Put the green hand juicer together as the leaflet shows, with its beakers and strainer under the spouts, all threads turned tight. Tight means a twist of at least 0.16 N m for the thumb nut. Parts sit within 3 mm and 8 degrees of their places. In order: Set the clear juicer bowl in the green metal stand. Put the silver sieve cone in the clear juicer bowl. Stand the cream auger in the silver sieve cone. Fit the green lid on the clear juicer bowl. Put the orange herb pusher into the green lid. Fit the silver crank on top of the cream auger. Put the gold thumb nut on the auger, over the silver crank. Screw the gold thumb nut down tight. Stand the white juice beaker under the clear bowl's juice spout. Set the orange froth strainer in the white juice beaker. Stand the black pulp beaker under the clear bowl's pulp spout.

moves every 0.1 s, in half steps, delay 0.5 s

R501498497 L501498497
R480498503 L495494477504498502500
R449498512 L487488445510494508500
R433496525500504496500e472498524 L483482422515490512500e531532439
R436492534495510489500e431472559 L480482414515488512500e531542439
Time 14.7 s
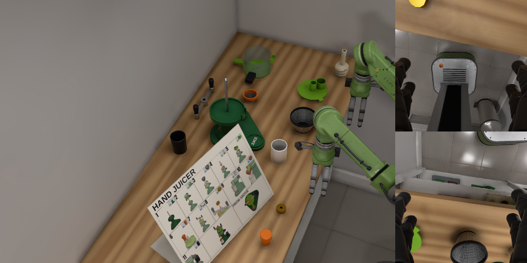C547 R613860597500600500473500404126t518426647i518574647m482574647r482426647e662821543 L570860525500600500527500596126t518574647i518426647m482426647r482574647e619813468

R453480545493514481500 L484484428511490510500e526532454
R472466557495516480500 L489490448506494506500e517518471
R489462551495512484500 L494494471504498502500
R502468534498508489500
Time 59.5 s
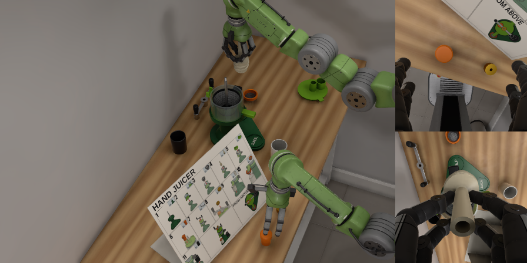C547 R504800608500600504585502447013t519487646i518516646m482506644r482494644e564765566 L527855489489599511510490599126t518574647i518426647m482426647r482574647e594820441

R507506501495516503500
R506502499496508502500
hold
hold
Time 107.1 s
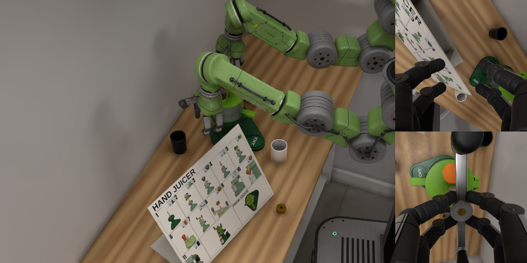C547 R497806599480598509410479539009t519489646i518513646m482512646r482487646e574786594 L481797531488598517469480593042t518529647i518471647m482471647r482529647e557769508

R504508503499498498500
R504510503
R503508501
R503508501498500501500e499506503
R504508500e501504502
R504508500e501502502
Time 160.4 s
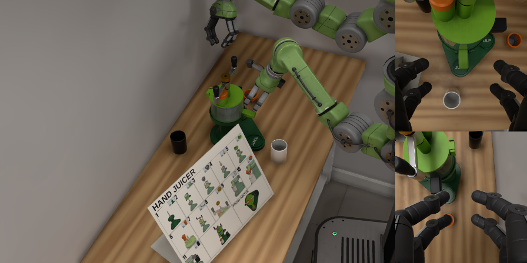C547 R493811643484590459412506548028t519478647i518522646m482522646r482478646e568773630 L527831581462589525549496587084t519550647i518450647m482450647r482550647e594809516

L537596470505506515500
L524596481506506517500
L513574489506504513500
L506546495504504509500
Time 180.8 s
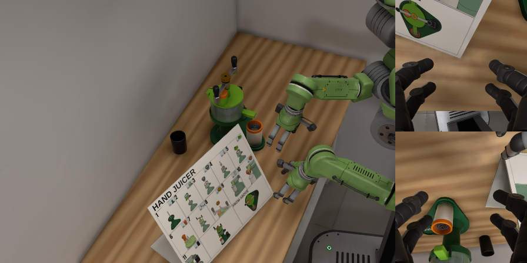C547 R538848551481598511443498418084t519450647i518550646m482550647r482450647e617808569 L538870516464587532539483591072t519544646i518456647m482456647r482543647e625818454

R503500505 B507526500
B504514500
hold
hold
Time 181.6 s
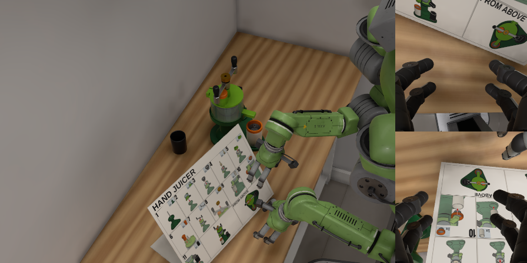C547 R523848521482598512443499418084t519450647i518550646m482550647r482450647e604808542 L522870486464587532539483590072t519544646i518456647m482456647r482543647e611819426

hold
hold
hold
hold
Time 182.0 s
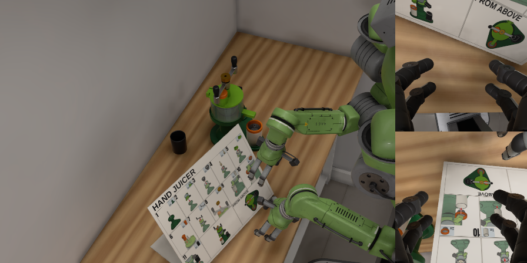C547 R524848523481598511443498418084t519450647i518550646m482550647r482450647e604808542 L523870488463587532539483590072t519544646i518456647m482456647r482543647e611819427

R468468503503504501500e462496486
R434438502504508503500e425488471
R417422499504510503500e407478466
R418424501505510502500e408470468
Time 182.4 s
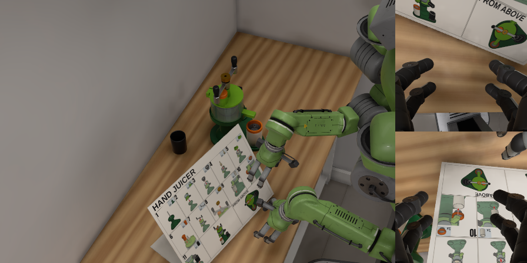C547 R523848521481598511443499418084t519450647i518550646m482550647r482450647e604808542 L523870486464587532539483590072t519544646i518456647m482456647r482543647e611819427

R418424506505510502500
R420426511505510502500
R420426520504510503500e413452483
R420432529504510504500e418454488 Le500504500
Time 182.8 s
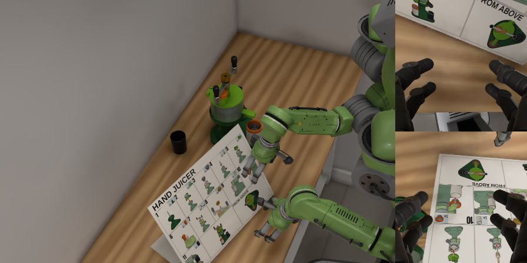C547 R512837522481597514440500420084t519450647i518550646m482550647r482450647e591806537 L523870487463587532539483590072t519544646i518456647m482456647r482543647e611818427

R418446541504512504500e422456497 Le500506500
R417464553504512503500e424466505
R419490566502512504500e432484512
R422514573503512505500
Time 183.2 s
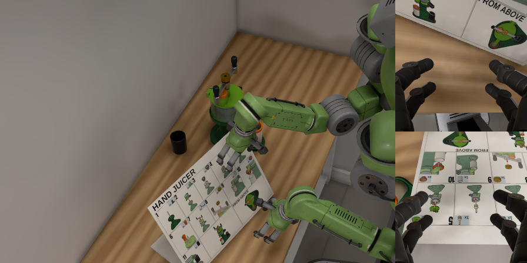C547 R497824524482597519435502424084t519450647i518550646m482550647r482450647e572796532 L523870487464587532539483590072t519544646i518456647m482456647r482543647e611818427

R434534578503512505500
R444548580503512505500
R451558581503512505500
R457562580502512504500
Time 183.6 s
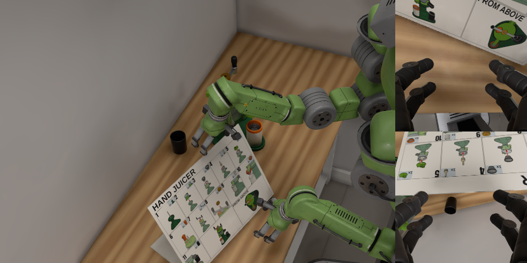C547 R479814533483596523428504430084t519450647i518550646m482550647r482450647e556788533 L523870487463587532539483590072t519544646i518456647m482456647r482543647e611819427

R462564580502510504500
R464568581501510506500
R467570581501510506500
R472572581500510504500
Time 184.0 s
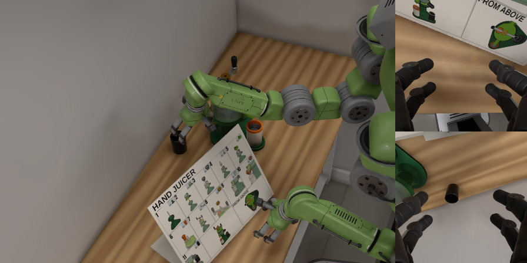C547 R465822550484595526422504437084t519450647i518550646m482550647r482450647e546792538 L523870487464587532539483590072t519544646i518456647m482456647r482543647e611819427

R474576578500510504500
R478582572501512506500
R482590554501514506500
R489596537501514506500
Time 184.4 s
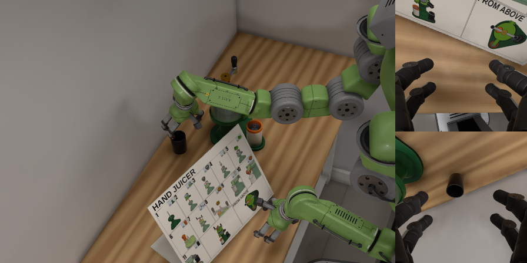C547 R456835567485595528417503444084t519450647i518550646m482550647r482450647e540795546 L523870487464587532539483590072t519544646i518456647m482456647r482543647e611819427

R496576518501510506500
R500550504500506504500
R504524498
hold
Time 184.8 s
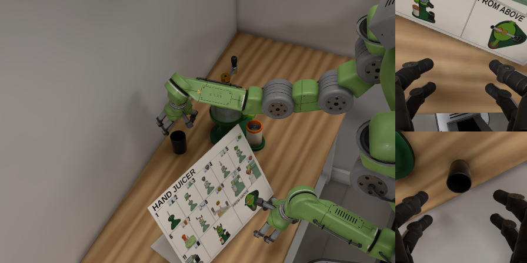C547 R450854584486594530412502453084t519450647i518550646m482550647r482450647e535796552 L523870487464587532539483590072t519544646i518456647m482456647r482543647e611819427

hold
hold
hold
hold
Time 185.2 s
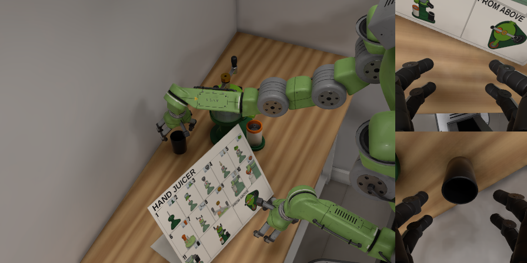C547 R449865587486594531409501458084t519450647i518550646m482550647r482450647e534797553 L523870487464587532539483590072t519544646i518456647m482456647r482543647e611819426

R502498499e496492502
hold
hold
hold
hold
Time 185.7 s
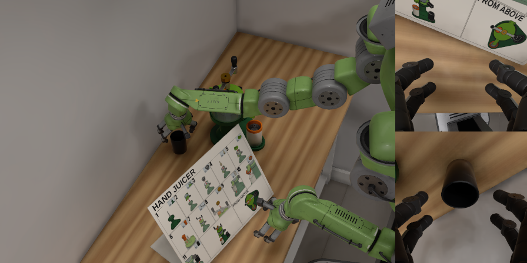C547 R449866587486594531410500457084t519450647i518550646m482550647r482450647e534798553 L523870487464587532539483590072t519544646i518456647m482456647r482543647e611819427

hold
hold
hold
hold
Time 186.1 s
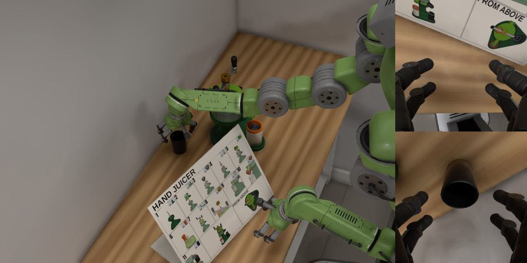C547 R449866587486594531410500457084t519450647i518550646m482550647r482450647e534797553 L523870487464587532539483590072t519544646i518456647m482456647r482543647e611819427

hold
R504522498t500505500i500495500m500496500r500504500
R506546499t500506500m500495500r500505500
R506554499i500495500m500495500
R502544499i500495500m500495500r500505500
R502530499i500495500m500495500r500505500
R502516499t500501500i500495500m500495500r500505500
Rt500505500i500495500m500495500r500505500
Ri500495500m500495500r500505500
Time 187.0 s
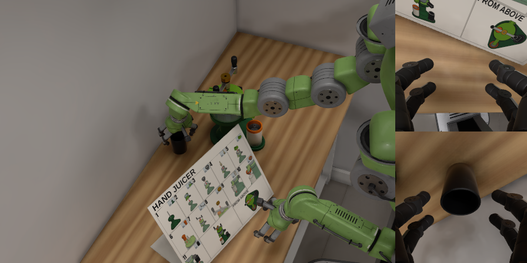C547 R450873586486594531409500458075t519455647i518546646m482545647r482454647e533797554 L523870487464587532539483590072t519544646i518456647m482456647r482543647e611819427

Rt500505500i500495500m500495500r500505500
Rt500505500i500495500m500495500r500505500
Rt500505500i500495500m500495500r500505500
Rt500505500i500495500m500495500r500505500
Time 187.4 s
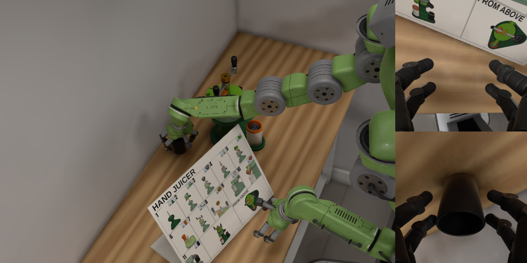C547 R450878586486594531410500457069t519456647i518541646m482541647r482459647e531795554 L523870487464587532539483590072t519544646i518456647m482456647r482543647e611819427

Rt500505500i500495500m500495500r500505500
Rt500505500i500495500m500495500r500505500
Rt500505500i500495500m500495500r500505500
Rt500501500i500499500m500499500r500501500
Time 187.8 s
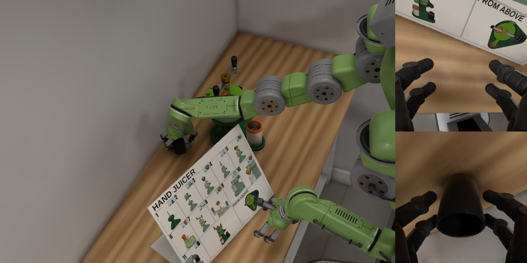C547 R450878586486594531410500457056t519463647i518535646m482535647r482465647e531795554 L523870487464587532539483590072t519544646i518456647m482456647r482543647e611819427

Rt500504499i500493498m500493498r500507498
Rt500509497i500486496m500486496r500514496
Rt500513497i500482495m500482495r500518495
R504494498
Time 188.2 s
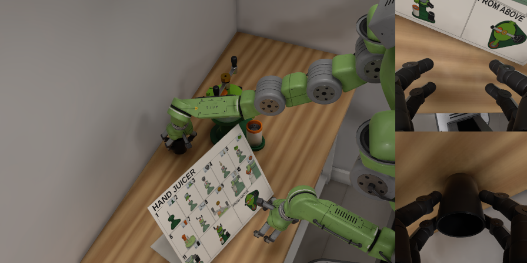C547 R450878586486594531410500457046t519469647i518530647m482530647r482470647e531795554 L523870487464587532539483590072t519544646i518456647m482456647r482543647e611819427

R504478498m500484496r500516496
R504458500500498500500
R506428499502488495500
R508406498504476487500
R513400504503468483500
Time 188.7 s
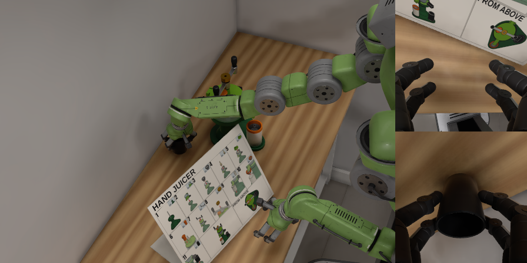C547 R450878586486594531410500457043t519470646i518529646m482528646r482472646e531796554 L523870487464587532539483590072t519544646i518456647m482456647r482543647e611819427

R521406514498466483500
R523418529495466485500
R524424539493466486500
R526436552493466486500
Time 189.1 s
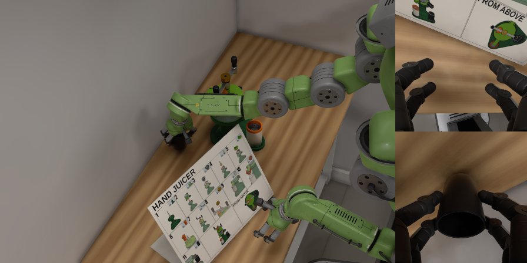C547 R450867586486594531412503452043t519470646i518529646m482528646r482472646e534797553 L523870487464587532539483590072t519544646i518456647m482456647r482543647e611819427

R525442559492466488500
R525448563491464491500
R529456566491464491500
R532464569492464493500e508460547 Le498502501
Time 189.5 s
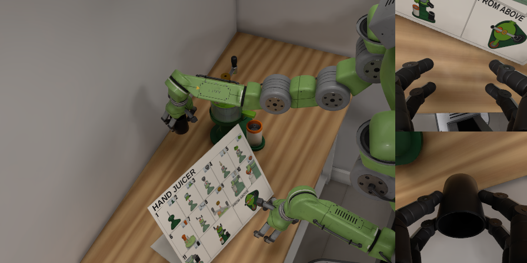C547 R454849590489596526427510432043t519470646i518529646m482528646r482472646e536793557 L523870487464587532539483590072t519544646i518456647m482456647r482543647e611819427

R538470571491466496500
R540478571491466496500
R543486572491464496500
R549494571490464498500
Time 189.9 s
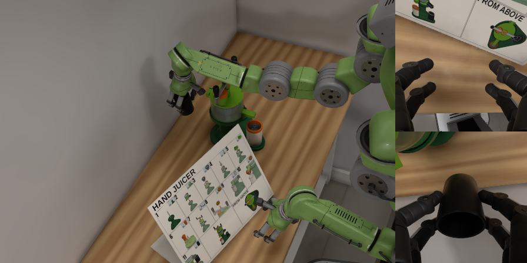C547 R460837604491598517451510413043t519470646i518529646m482528646r482472646e537786566 L523870487464587532539483590072t519544646i518456647m482456647r482543647e611819427

R555506569491464500500
R565522566491464500500
R573534560492466502500
R578544553493466504500
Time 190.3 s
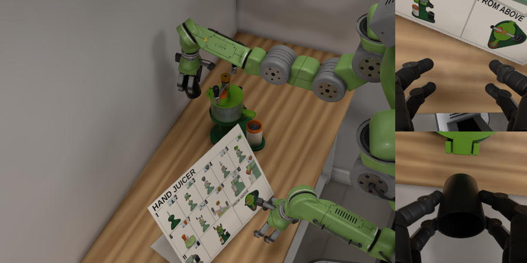C547 R466832618491599509472506404043t519470646i518529646m482528646r482472646e540779577 L523870487464587532539483590072t519544646i518456647m482456647r482543647e611819427

R580552547493468504500
R582558537493470504500
R581562528496472504500
R581568518496474506500e550536506 Le498502501
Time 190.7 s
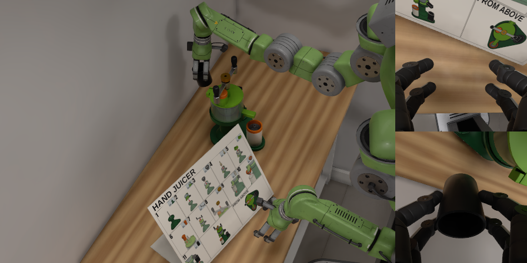C547 R478835632491600499498499400043t519470646i518529646m482528646r482472646e546779586 L523870487464587532539483590072t519544646i518456647m482456647r482543647e611819427

R580570507496474506500
R578572490496476506500
R574572478498476505500
R563562473499472507500
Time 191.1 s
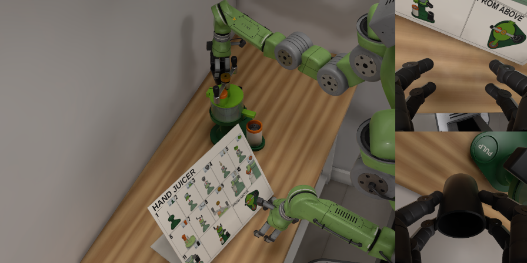C547 R495847642489599491521493402043t519470646i518529646m482528646r482472646e556786591 L523870487464587532539483590072t519544646i518456647m482456647r482543647e611819427

R551550477497468508500
R529528486496466511500
R513510495496466511500
R503498501499464512500
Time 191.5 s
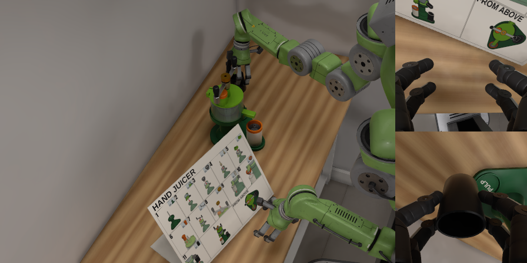C547 R511863642486598486539492408043t519470646i518529646m482528646r482472646e567795588 L523870487464587532539483590072t519544646i518456647m482456647r482543647e611819427

R502498499499466512500
R502496499501476511500e504504507
R499496494499486507500
R478498464
